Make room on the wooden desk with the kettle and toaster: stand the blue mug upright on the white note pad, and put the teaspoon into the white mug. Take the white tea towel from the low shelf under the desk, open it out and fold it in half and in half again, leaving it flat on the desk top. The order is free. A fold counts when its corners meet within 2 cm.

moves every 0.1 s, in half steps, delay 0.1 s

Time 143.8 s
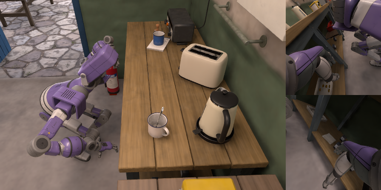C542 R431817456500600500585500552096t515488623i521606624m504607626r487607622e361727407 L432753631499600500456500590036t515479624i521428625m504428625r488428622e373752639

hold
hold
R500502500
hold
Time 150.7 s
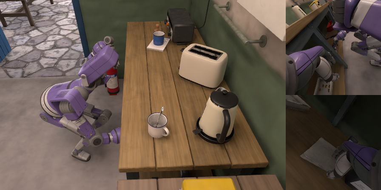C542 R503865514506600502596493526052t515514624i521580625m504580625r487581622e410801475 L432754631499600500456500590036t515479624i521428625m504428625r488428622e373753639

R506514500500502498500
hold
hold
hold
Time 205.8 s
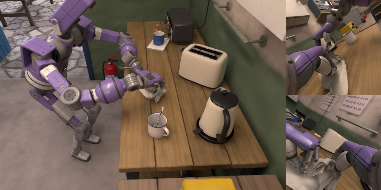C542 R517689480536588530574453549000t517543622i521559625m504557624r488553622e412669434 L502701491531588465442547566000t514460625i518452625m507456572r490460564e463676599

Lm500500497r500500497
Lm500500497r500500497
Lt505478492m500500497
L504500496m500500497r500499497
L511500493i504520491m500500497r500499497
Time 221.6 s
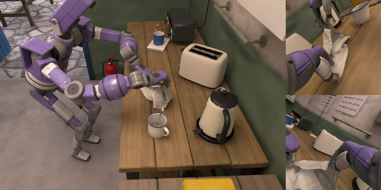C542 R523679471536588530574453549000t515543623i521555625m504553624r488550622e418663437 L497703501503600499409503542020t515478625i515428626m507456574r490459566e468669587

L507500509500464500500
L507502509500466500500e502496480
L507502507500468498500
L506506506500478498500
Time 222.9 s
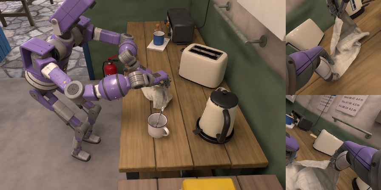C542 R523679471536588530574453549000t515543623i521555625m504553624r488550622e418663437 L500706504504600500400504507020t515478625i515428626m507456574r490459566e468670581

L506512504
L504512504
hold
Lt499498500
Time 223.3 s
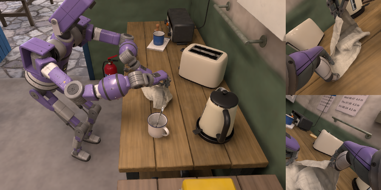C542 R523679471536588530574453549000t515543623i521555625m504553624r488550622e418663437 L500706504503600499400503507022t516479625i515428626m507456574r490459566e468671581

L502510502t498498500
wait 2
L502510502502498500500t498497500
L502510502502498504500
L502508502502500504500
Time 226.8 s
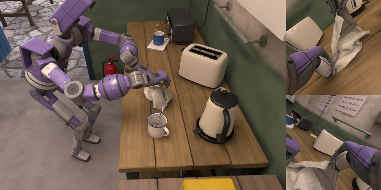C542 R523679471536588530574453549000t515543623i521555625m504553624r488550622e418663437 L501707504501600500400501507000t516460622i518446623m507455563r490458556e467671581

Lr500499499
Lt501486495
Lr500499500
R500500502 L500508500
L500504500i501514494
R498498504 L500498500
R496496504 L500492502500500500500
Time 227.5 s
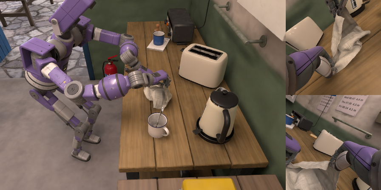C542 R523679472536588530574453549000t515543623i521555625m504553624r488550622e418663437 L501707504501600500400501507000t516460622i517446623m507455563r490457556e468671581

R496494506 L500484504t502485494
R491488509 L499472510498506498500
R485480513 L498458520498514496500
R477468516 L497442534498524494500
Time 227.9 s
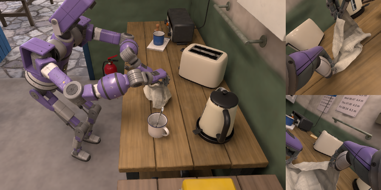C542 R521676474536588530574453549000t515543623i521555625m504553624r488550622e416662435 L501701506502600499401503511000t516460622i517446623m507455563r490457556e468669584

R472460520e482478478 L496432544496530494500
R468452522 L496424552496534494500
R466452521 L496422552496534494500e492462578
R466452521 L496420552497536492500
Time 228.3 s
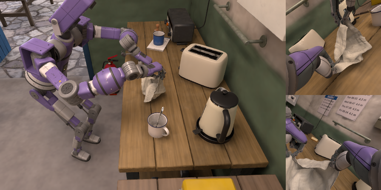C542 R516668477536588530574453549000t515543623i521555625m504553624r488550622e414659432 L500688515506600496405507531000t516460622i517446623m507455563r490457556e468665595

R468454522 L496420552497536492500
R468452522 L494424552497536492500
R466450521 L494422552497536492500
R462450521500500502500 L488422547496534494500
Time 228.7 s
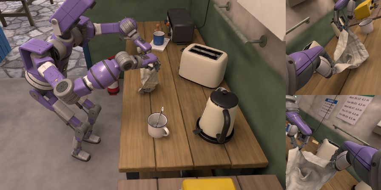C542 R509658482536588530574453549000t515543623i521555625m504553624r488550622e411654429 L499672525512599492417514554000t516460622i517446623m507455563r490457556e464658610

R456450519498498504500 L479422540496534496500
R451446516494498506500 L467424531496534496500
R445444514491498507500e483454489 L460424527494534496500e481470533
R441442515491498507500 L454422524494534498500
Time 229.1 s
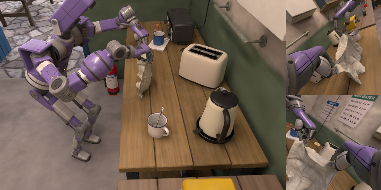C542 R498646486533591527575458551000t515543623i521555625m504553624r488550622e407646426 L493653534513598485436520574000t516460622i517446623m507455563r490457556e459651622

R441444515491498507500 L452424524496532498500
R443444515491498509500 L454424522496532498500
R445446514491496509500 L456428521496532498500
R453452512491496507500 L462438519496528500500
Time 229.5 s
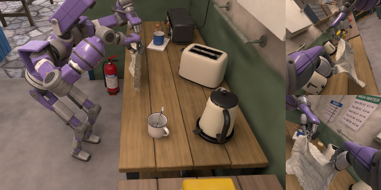C542 R485634489527594521576465555000t515544623i521555625m504553624r488550622e405637426 L483637538511597479455524586000t516460622i517446623m507455563r490457556e457646624

R465466509 L473456514496520500500
R482480505496500504500 L483474509498512500500
R492492501498500502500
hold
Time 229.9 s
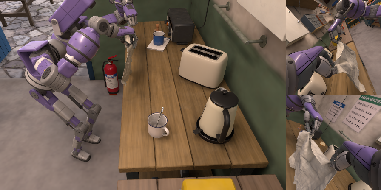C542 R480629490525595518577469556000t515544623i521555625m504553624r488550622e404633426 L479631541509597476464526590000t516460622i517446623m507455563r490457556e457644624

hold
hold
hold
hold
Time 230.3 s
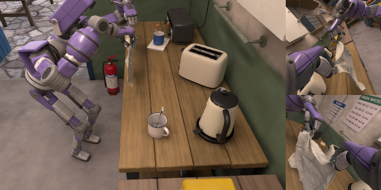C542 R480630490525595519576469556000t515544623i521555625m504553624r488550622e404633426 L479631540509597476464526590000t516460622i517446623m507455563r490457556e457644624

hold
hold
hold
hold
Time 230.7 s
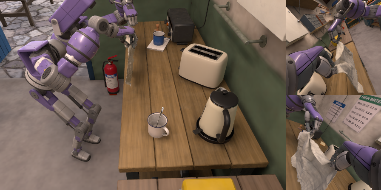C542 R480630490525595519576469556000t515544623i521555625m504553624r488550622e404633426 L479631540509597476464526590000t516460622i517446623m507455563r490457556e457644624

hold
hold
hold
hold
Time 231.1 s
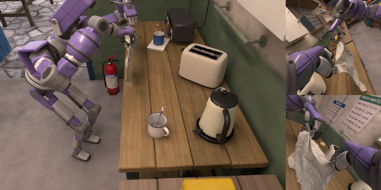C542 R480630490525595519576469556000t515544623i521555625m504553624r488550622e404633426 L479631540509597476464526590000t516460622i517446623m507455563r490457556e457644624

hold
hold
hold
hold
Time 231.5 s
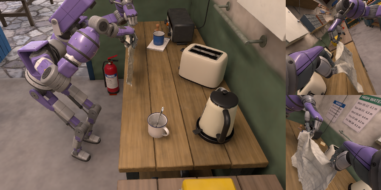C542 R480630490525595519576469556000t515544623i521555625m504553624r488550622e404633426 L479631540509597476464526590000t516460622i517446623m507455563r490457556e457644624

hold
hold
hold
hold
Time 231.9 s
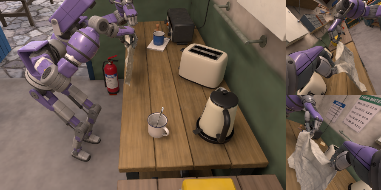C542 R480630490525595519576469556000t515544623i521555625m504553624r488550622e404633426 L479631540509597476464526590000t516460622i517446623m507455563r490457556e457644624

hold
R494500498 L494500500
R486502497 L486500501
R474502494 L472498502
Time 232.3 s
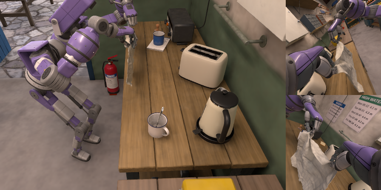C542 R479630490525595519576469556000t515544623i521555625m504553624r488550622e404634425 L478631540509597476464526590000t516460622i517446623m507455563r490457556e457644625

R462502493e469498481 L459498505
R451502490 L449498506
R443504489 L443500505
R445504490 L445500506
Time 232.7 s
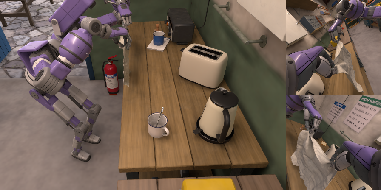C542 R471630488525595519576469556000t515544623i521555625m504553624r488550622e398634422 L470631541510597476464526590000t516460622i517446623m507455563r490457556e456644627

R455504490 L454500504
R468502493 L468500503
R480502496 L480500502
L492500501
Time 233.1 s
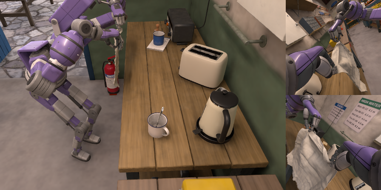C542 R462631487525595519576469556000t515544623i521555625m504553624r488550622e391635418 L461631542509597476464526590000t516460622i517445623m507455563r490457556e454642629

R498500498 Li503515494
L500500500
hold
R500500500
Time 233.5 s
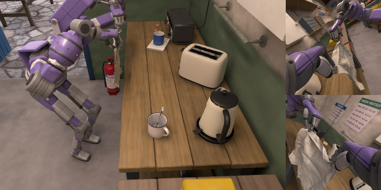C542 R462631487525595519576469556000t515544623i521555625m504553624r488550622e390635418 L460631542509597476464526590000t517460622i518446624m507455563r490457556e454642629

hold
Li501515493
Lt500485494
hold
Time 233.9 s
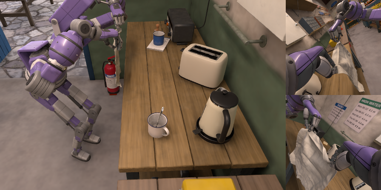C542 R462631487525595519576469556000t515544623i521555625m504553624r488550622e390635418 L460631542509597476464526590000t516460622i517446624m507455563r490457556e454642629

hold
hold
hold
hold
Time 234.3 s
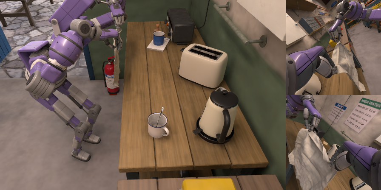C542 R462631487525595519576469556000t515544623i521555625m504553624r488550622e390635418 L460631542509597476464526590000t516460622i517446624m507455563r490457556e454642629

hold
hold
hold
hold
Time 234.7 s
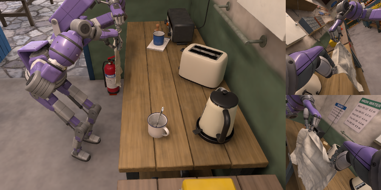C542 R462631487525595519576469556000t515544623i521555625m504553624r488550622e390635418 L460631542509597476464526590000t516460622i517446624m507455563r490457556e454642629

hold
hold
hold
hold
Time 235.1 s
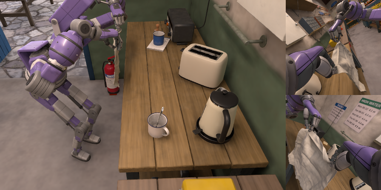C542 R462631487525595519576469556000t515544623i521555625m504553624r488550622e390635418 L460631542509597476464526590000t516460622i517446624m507455563r490457556e454642629

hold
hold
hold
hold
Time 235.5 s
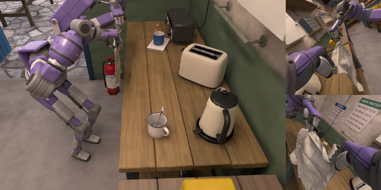C542 R462631487525595519576469556000t515544623i521555625m504553624r488550622e390635418 L460631542509597476464526590000t516460622i517446624m507455563r490457556e454642629

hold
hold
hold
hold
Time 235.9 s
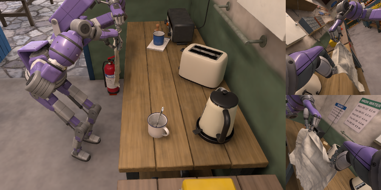C542 R462631487525595519576469556000t515544623i521555625m504553624r488550622e390635418 L460631542509597476464526590000t516460622i517446624m507455563r490457556e454642629

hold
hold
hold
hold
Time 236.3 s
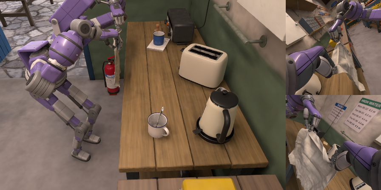C542 R462631487525595519576469556000t515544623i521555625m504553624r488550622e390635418 L460631542509597476464526590000t516460622i517446624m507455563r490457556e454642629

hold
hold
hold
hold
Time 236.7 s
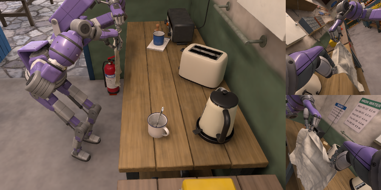C542 R462631487525595519576469556000t515544623i521555625m504553624r488550622e390635418 L460631542509597476464526590000t516460622i517446624m507455563r490457556e454642629

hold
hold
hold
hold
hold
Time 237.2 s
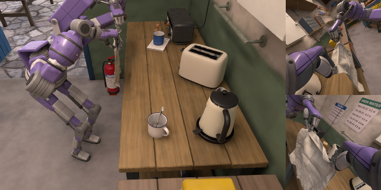C542 R462631487525595519576469556000t515544623i521555625m504553624r488550622e390635418 L460631542509597476464526590000t516460622i517446624m507455563r490457556e454642629

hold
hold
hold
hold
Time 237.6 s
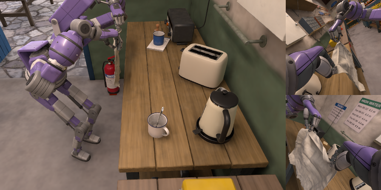C542 R462631487525595519576469556000t515544623i521555625m504553624r488550622e390635418 L460631542509597476464526590000t516460622i517446624m507455563r490457556e454642629

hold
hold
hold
R494500500 L494500502e493496507
R486502499 L486502501
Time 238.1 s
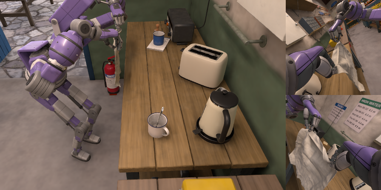C542 R462631487525595519576469556000t515544623i521555625m504553624r488550622e390635418 L460631542509597476464526590000t516460622i517446624m507455563r490457556e453642629

R474504500 L474502500
R464506499 L466506499
R462508499 L462510499
R462514499 L462516499
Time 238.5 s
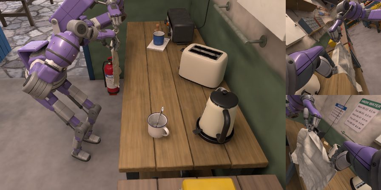C542 R457632487525595519576469556000t515544623i521555625m504553624r488550622e387636417 L456632542509597476464526590000t516460622i517446624m507455563r490457556e453641630

R472530500 L470530500500502500500
R482546501 L482546501
R492560501 L492560499
R500568500e471522490 L500566500500500500500
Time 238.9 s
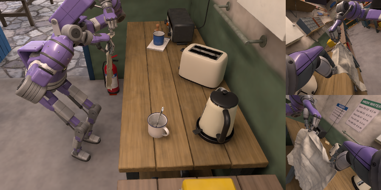C542 R451638487525595519576469556000t515544623i521555625m504553624r488550622e381639414 L449638542509597476465526590000t516460622i517446624m507455563r490457556e450643634

R510570499500502502500 L510570501
R524568500498504502500 L524568502
R544566502498506504500 L544568502
R558564503498508504500 L558564503
